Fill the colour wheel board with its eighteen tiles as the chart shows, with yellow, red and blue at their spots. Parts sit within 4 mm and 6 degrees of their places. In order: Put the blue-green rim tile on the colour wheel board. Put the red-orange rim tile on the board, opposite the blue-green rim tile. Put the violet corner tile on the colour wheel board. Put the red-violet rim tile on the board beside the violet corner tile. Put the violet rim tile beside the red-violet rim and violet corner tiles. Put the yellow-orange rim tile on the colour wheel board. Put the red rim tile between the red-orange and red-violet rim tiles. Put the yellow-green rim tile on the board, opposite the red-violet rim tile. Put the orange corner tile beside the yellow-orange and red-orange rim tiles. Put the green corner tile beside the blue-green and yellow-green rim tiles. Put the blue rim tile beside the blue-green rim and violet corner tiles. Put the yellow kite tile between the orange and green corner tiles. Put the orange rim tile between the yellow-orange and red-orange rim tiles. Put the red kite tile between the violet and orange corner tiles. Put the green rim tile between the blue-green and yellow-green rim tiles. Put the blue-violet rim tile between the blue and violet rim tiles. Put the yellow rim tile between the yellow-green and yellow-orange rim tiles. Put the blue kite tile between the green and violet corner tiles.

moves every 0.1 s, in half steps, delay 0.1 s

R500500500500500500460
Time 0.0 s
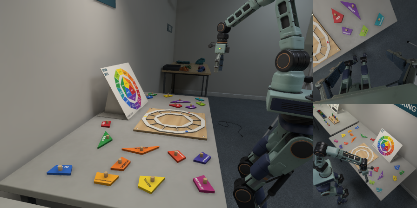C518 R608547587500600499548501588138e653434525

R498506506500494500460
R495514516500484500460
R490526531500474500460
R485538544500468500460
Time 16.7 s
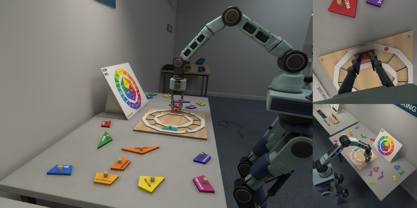C518 R536600544501600499597499477032e593469518

R502464504500498500500
R505458522500484500500
R509464543500468500500
R514478565500454500500
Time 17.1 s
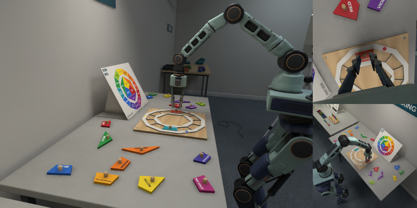C518 R536594546501600500598499482032e595465518

R516486585500446500500
R521494602500444500500
R523498614500444500500
R525502618500444500500
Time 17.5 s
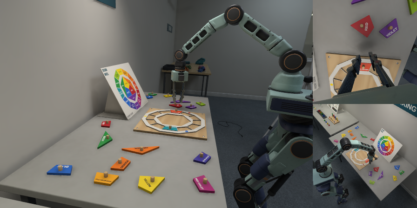C518 R539590560501600500599499515032e600466530

R524504617500444500500
R524508620500442500500
R524512617502442501500
R523514606502444501500
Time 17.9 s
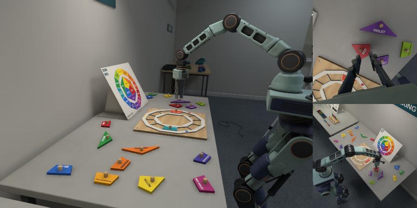C518 R544591586501600499584500555032e605475546

R520514596502446501500
R517512581502452501500
R512510564502458501500
R507508542503472500500
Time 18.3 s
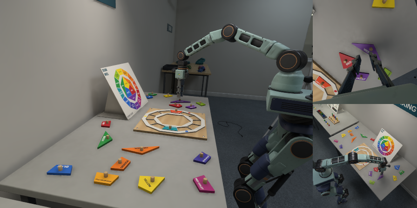C518 R550594610500600499551501586032e610487558

R504506524501486498500
hold
hold
R500500500502500501500
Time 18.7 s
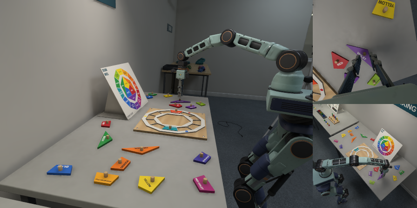C518 R551595616500600500539500592032e610493560

hold
hold
R498516499
R498530499
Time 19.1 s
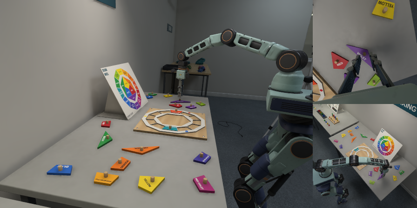C518 R551595616500600500539500592032e610492560

R498534499
R498528499500500500468
R498518499
hold
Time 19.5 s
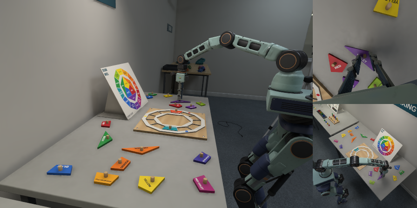C518 R550602616500600500539500592029e609496561

hold
R501500498
hold
R500494500
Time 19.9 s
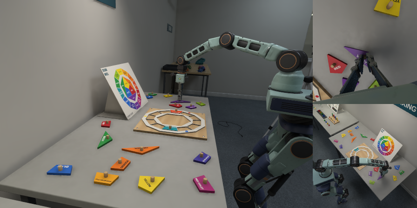C518 R550603616500600500539500592012e609496561

R500468500
R499442494500502500500
R499432479499516502500
R500444459497530500500
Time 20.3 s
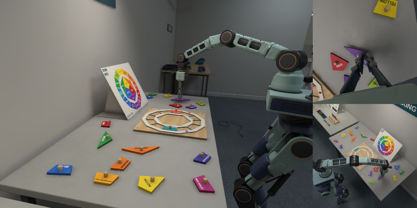C518 R550596616500600500539500592012e610492560

R498462436496542499500
R497476415496550499500e503436464
R497490399494552501500
R497496387493552502500
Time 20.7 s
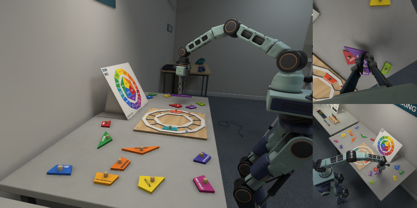C518 R550587602499600499565502576012e611477553

R496500384494554501500
R497500387494554501500
R497500387496552502500
R498500385495552503500
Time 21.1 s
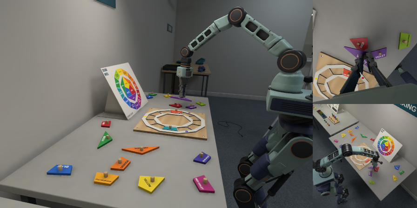C518 R549587578497600496589505545012e610464541

R496500384495552503500
R498500385496552502500
R498500385497554503500
R496502381497554503500
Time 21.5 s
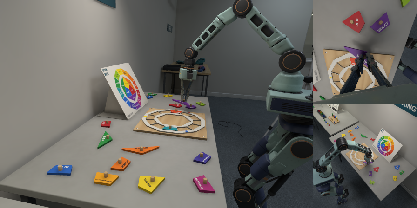C518 R549587556493600495599508512012e609455527

R495508385497552503500
R497514387497552503500
R499514393497552503500
R498512403499550504500
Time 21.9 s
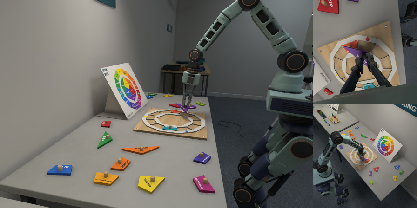C518 R548589527489599498594510466012e607450509

R497512418499546504500
R496510438499538504500
R498508458499526502500
R499506476500514500500
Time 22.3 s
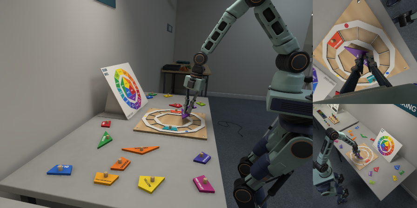C518 R547591511486599502579512439012e606449493

R500502490
R500500497
hold
hold
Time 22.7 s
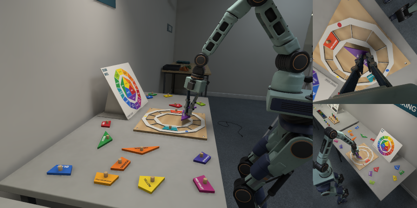C518 R547592506486599503572513432012e605450490

R502512504498502499500
R505524507
R503528505
R503524500
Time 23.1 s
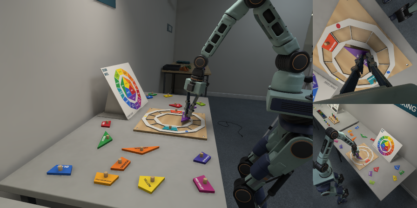C518 R548595507486599503572512431012e604451491

R501516498
R500510500
R506506499
R507504498498500499500
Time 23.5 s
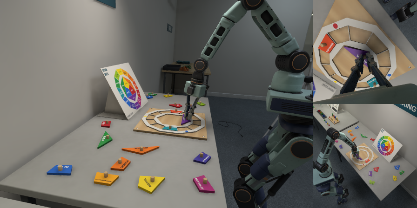C518 R548598507486599503572512431012e601453492

R503502500498500490500
R499504502497500482500
R497506500495500481500
R496506502497500485520
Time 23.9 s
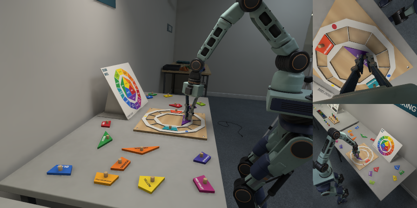C518 R548599507495600501573504431012e599455491

R499502502499500492500
R500500500
R499496502
hold
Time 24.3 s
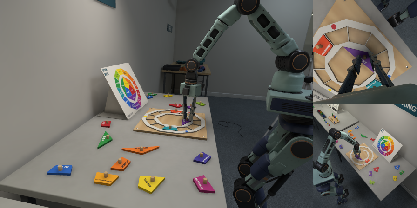C518 R548599507501600500573499431032e597458491

hold
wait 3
R500482497
R499462494500498500500
R499458479500482500500
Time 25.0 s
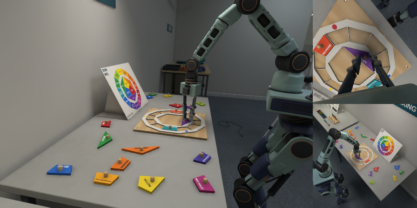C518 R548598507500600500573500431032e598457491

R498466458500462500500
R495476429500448500500
R493486410501442498500
R490494394501438498500e503500471
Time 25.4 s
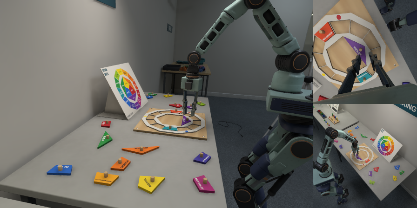C518 R547590498500600500587500451032e603452488

R489498386500438500500
R490500379500436500500
R491500377500436500500
R492500380498438499500
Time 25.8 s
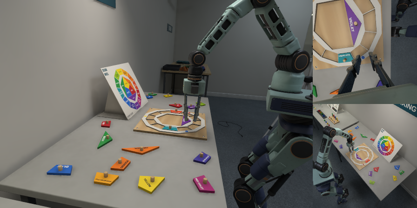C518 R545589477500600500600500490032e603453480

R490500382498438499500
R490500379499438502500
R492502380499438502500
R492500380499438502500
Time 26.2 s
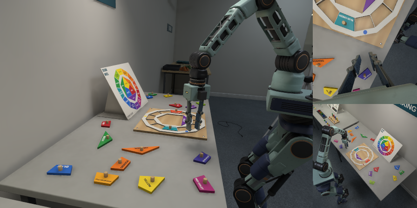C518 R543589448501600501590499543032e601457470

R489500380500438500500
R490502379500438500500
R491504377499436502500
R492510380499436502500
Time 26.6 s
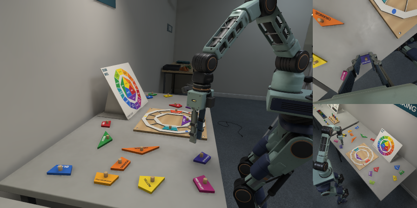C518 R541589425500600501565499576032e598466460

R490516382497436500500
R491520390498438499500
R491518400499440502500
R493516417499446502500
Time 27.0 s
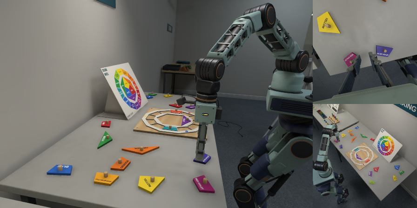C518 R539592399501600501522499597032e594480449

R495514437499454502500
R496510458499470502500
R497506475499486502500
R499504489499494502500
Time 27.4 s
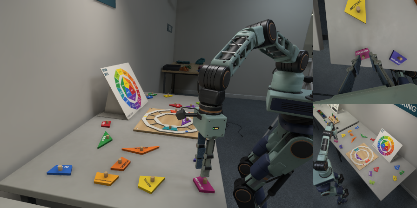C518 R538595382500600501483499599032e594494441

hold
hold
hold
hold
